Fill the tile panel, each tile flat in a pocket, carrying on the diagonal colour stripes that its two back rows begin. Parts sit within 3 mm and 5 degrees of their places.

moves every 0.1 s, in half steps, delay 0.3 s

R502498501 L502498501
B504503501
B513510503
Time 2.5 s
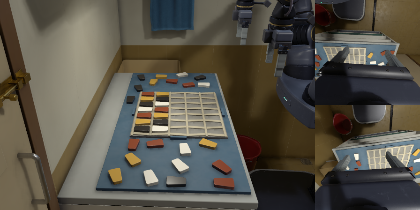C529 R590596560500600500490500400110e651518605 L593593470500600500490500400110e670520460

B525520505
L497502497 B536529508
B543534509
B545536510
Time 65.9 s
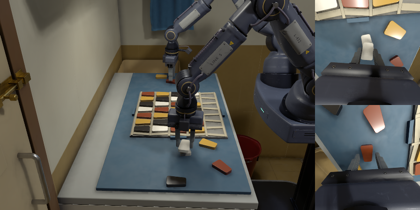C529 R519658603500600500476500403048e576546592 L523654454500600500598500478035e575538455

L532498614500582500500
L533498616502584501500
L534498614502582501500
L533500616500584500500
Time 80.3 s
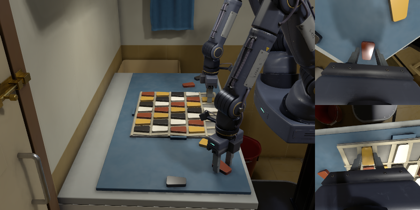C529 R558660545500600500496500400045e588531561 L552662433500600500580500560036e582533449

R501496503 L501494503
R501480503 L501470503498502499500
R500462506 L503448509498508499500
R495460522499496502500 L504446537500530500500
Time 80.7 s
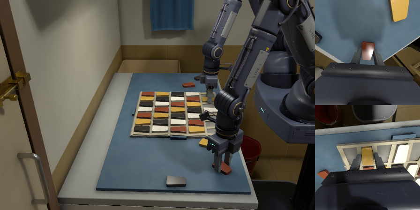C529 R558660545500600500496500400040e588531561 L552662433500600500580500560035e582533449

R486472542500492500500 L506462570500558500500e538474513
R475486561500490500500 L505478599500584500500
R470494572500488500508 L507490618500600500500
R469498576500488500500 L508498627500608500500
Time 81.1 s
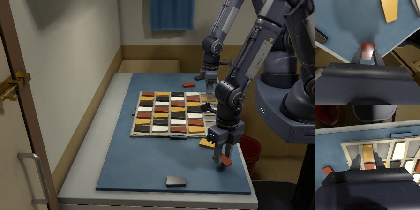C529 R557654548500600500498500400040e592527567 L552654438500600500588500547035e590527452

R470498578500488500500 L510498630500610500500
R469500576500488500500 L509498625500608500500
R469500574502488501500 L509498625501608498500
R469498576502486501500 L508500629503610499500
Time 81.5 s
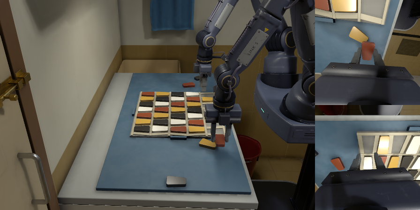C529 R551653563501600500506500400046e591529578 L553652462500600499597500477035e592525459

R471498575499488502500 L507500625502608501500
R472502573499488502500 L508502621502604501500
R475510563500490500500 L508504608500592500500
R482522542502492501500 L506510571500562500500
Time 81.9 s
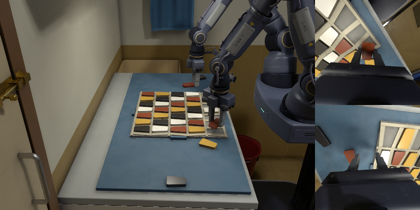C529 R544653579500600500515500401048e590531587 L555652488500600500552500415035e588526467

R491528522 L504516537502534501500
R498520506 L503512511
R502506501500500500500
L501498498500500500500
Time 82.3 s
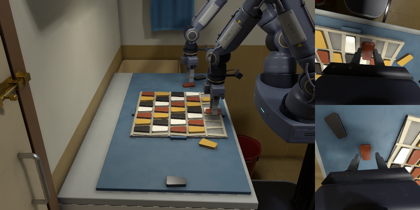C529 R539656590500600500522500402048e587536592 L556654507500600499498499400035e584530474

hold
hold
hold
hold
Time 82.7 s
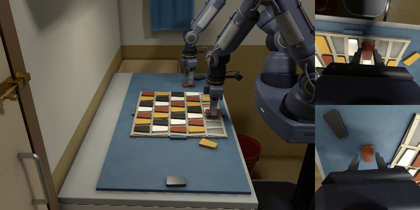C529 R539658591500600500522500402048e586536593 L556655508500600500495500400035e583530475

R501498496 L501500496
L502500494
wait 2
R503498499
hold
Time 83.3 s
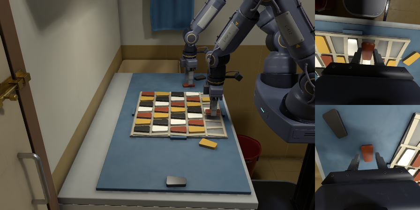C529 R539658591500600500522500402048e586536592 L556655508500600500494500400035e583530474

R503504499 L503506499500498500500
R503516499 L503522499500496500500
R503522499 L503528499500496500500
R502518501 L502522501
R502508501500500500460 L503512499500498500510
R503502499500500500460 L503504499500500500505
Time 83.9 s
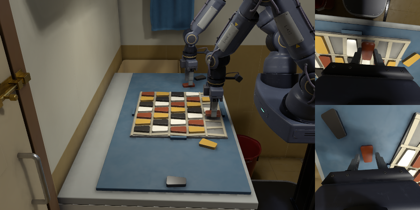C529 R539659590500600500522500402048e585537592 L556657508500600500496500400035e582531476

R501500498500500500460
R501498498500500500460
R501498498500500500490
R503498499500500500490
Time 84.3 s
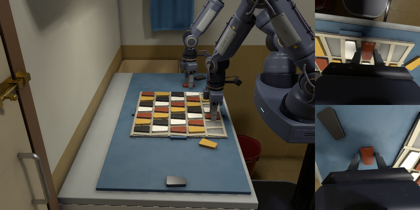C529 R539662591500600500522500402037e584538592 L556660508500600500497500400037e580533478

R503498499502500501490
hold
R501484498 L501490498
R503458499 L501470496
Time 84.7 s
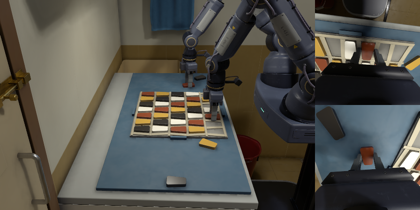C529 R539662590500600500522500402035e584538592 L556660508500600500497500400040e580533478

R509444486499504502500 L498460480500506500500
R523450463500508500500 L492464453500514500500
R536472442500514500500 L483480423500524500500
R544486426500518500500 L476492401500532500500
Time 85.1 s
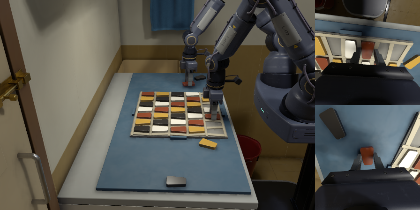C529 R539657590500600501522500402035e588534591 L556657507500600500496500400040e583530474

R550494418500518500500 L476498389500536500508
R554498415498518499500 L475498384500538500500
R552500418498520499500 L476500389500538500500
R549502423500520500500 L476506395499534502500
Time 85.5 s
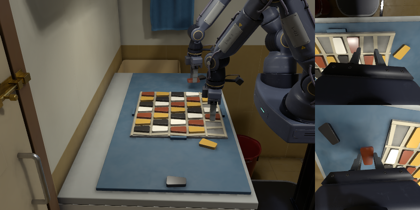C529 R546652580500600500513500401035e592530586 L553653494500600500481500402040e584529463

R537508439500514500500 L481514418499528502500
R523516461500508500500 L489526450500518500500
R511516485 L494526479
R505508497
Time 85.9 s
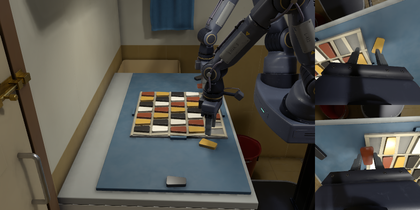C529 R557652561500600500498500400035e595526574 L547654468500600500454500411048e586532444

R504500501498500499500
L504498501
R500498500500500500500
R500506500 L502506501
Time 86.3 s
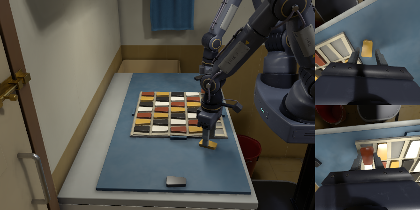C529 R559655558500600500495500400035e593527572 L545658463501600501449501414048e583534443

R504522501 L503516503
R506528502 L503520503
R504522501 L504516501
R502512501500500500510 L502508501499502502460e491508497
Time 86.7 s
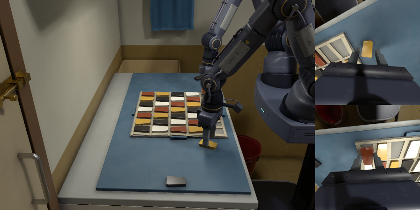C529 R559655558500600500495500400035e593527572 L545658464500600500449500414048e583534443

R502506501500500500505 L502504501499502502460
L502500501500500500460
hold
L502498501500500500461
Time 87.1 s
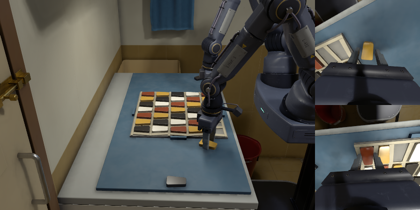C529 R559660558500600500495500400035e589530570 L546662464500600500449500414048e581536444

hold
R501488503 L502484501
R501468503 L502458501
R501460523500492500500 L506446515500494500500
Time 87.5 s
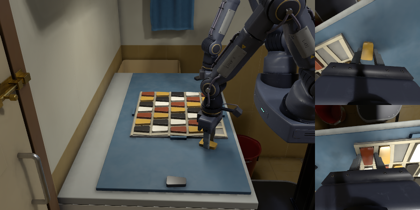C529 R559660558500600500495500400040e588530570 L546662464500600500449500414035e580536443

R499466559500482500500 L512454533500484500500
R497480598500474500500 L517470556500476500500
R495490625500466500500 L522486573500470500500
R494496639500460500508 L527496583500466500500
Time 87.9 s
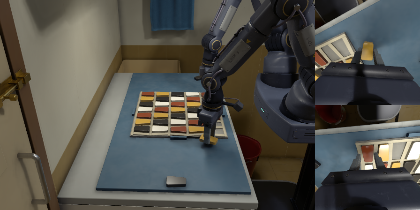C529 R559654561500600500499500400040e594526576 L546655465500600500451500413035e586531444

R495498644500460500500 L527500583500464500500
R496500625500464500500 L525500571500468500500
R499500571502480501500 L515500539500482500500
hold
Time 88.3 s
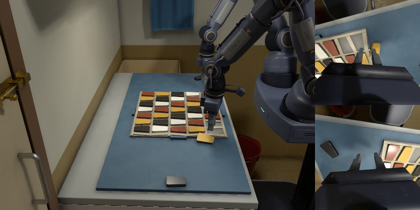C529 R558653587500600500524500403040e599528594 L551652480500600500472500404011e586529454

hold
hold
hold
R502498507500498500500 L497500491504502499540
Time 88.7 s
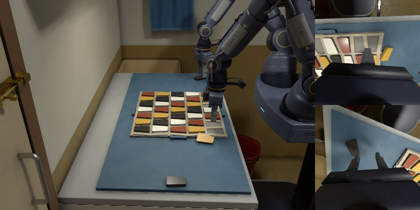C529 R557653600500600500535500407048e601529598 L553652488500600500483500401000e586528458

R501498517500496500500 L489500475511506499540
R500498532500490500500 L478500453522512499540
R500500544500486500500 L469500435530518497540
R498504550499486502500 L466504425535520495540
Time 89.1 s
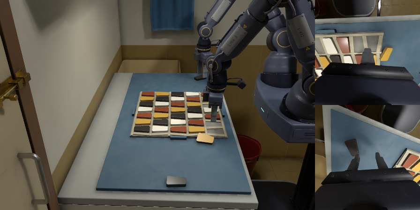C529 R557653601500600500536500407048e601529599 L552652486500600502482502402000e586529454

R499510548499488502500 L467506428534520494526
R499520534500490500500 L478514451522514497500
R501528517 L490518473511508497500
R500520506 L498514493
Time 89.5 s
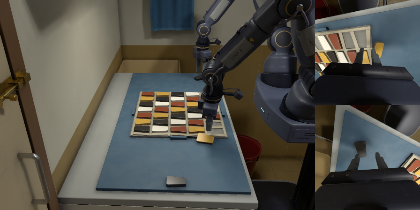C529 R557653610500600500544500410048e602531604 L546653474505597523471523407037e586536433

hold
hold
hold
hold
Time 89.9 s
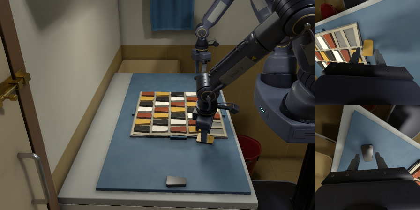C529 R556658613500600500547500412048e599534606 L543656468508595530466531411042e585540428

L503514503
L506526508500498500500
L506526508
L503516505499498502460
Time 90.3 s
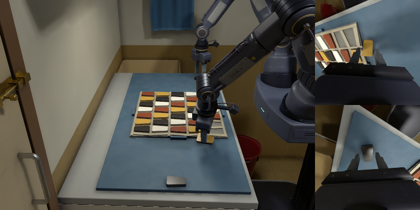C529 R556658613500600500547500412048e599534606 L543656468508595530466531411042e585540428

L501506503499500502460
L502502501500500500460
hold
L503498499500500500490
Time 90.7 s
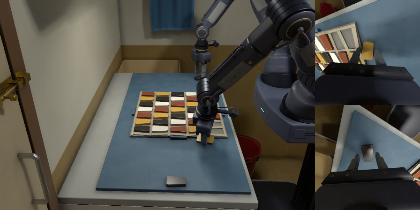C529 R556658613500600500547500412048e599534606 L544661470507595530467530410042e581543429

L503498499500500500490
L502494501500500500490
L502474501
L503454505497498501500
L513454525491492503500
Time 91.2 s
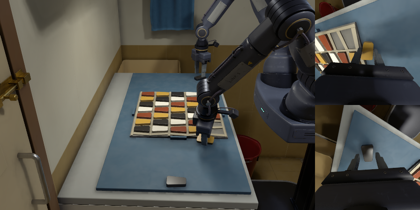C529 R556658613500600500547500412048e599534606 L544661470508595530467531411035e581543429

L523466550484484503500
R502500501 L533482572476478503500
L538492582472472503500
L541500585470472503500
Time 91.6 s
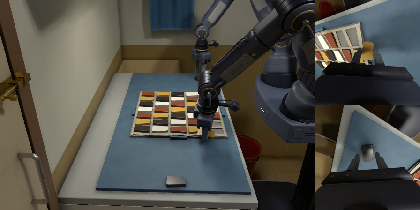C529 R556658613500600500547500412048e599534606 L545653473505596526471526408035e586535435

L539504578472474501500
L528512556481482500500
L514516528491490501500
L506512508
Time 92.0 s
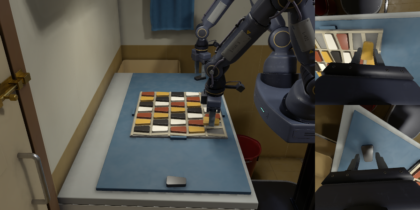C529 R556658613500600500547500412048e599534606 L553652490500600506488506401035e585528460

hold
R503498499
hold
R503500499 L502500501
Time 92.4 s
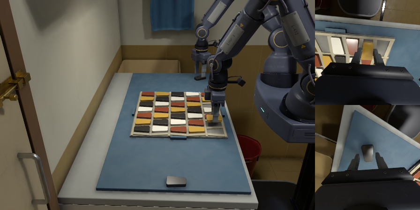C529 R556658613500600500547500412048e599534606 L556655496500600500495500400035e584529467

R503510499 L502514501
R503520499 L501526498
R503520499500498500500 L501526498
R501514498499498502460 L501518498500500500510
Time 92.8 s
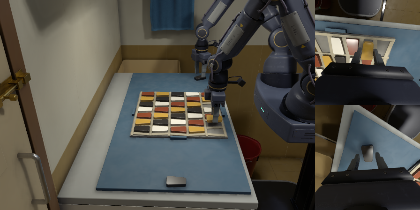C529 R557659613500600500547500412048e598534606 L556656496500600500495500400035e583529467

R501506498499500502460 L503508499500500500505
R503500499500500500460
hold
R503498499500500500460
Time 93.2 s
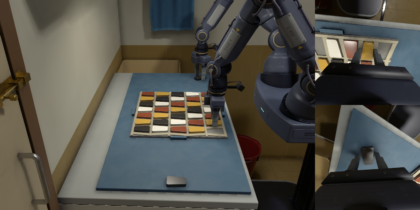C529 R557662613500600500548500412048e596536607 L555660495500600500495500400035e580532470

R501498498500500500490
R501494498500500500490 L501496498
R501470498502500501490 L501480498
R502448494502502501500 L498462493500494500500
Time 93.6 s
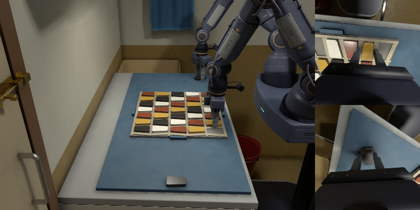C529 R557662613500600500548500412035e596536607 L556660496500600500495500400040e580532470

R502446473500506500500 L490462473499472502500
R504462451500510500500 L478472453500446500500
R502478429500512500500 L466486432500422500500
R502490417500514500500 L459494419500408500508
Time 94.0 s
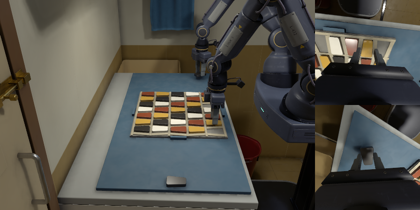C529 R557654611500600500546500411035e601531604 L555655494500600500502500400040e584529466

R502496410500518500500 L457498412500400500500
R504498411500518500500 L457498412500398500500e491508476
R504498411498518499500 L456500412499398502500e488510479
R504500411498516499500 L456500412499400502500e485512487
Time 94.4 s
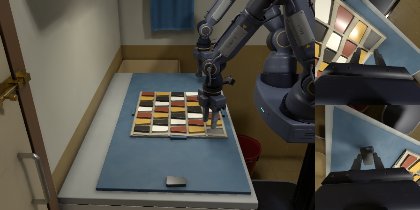C529 R557652595500600501537501407035e601528597 L546653478500600500561500420040e586528462

R504500411500516500500 L457500412500400500500
R504498411499518502500 L457498414500400500500
R504498413499518502500 L457498414500402500500
R504498411498518499500 L455498413499400502500
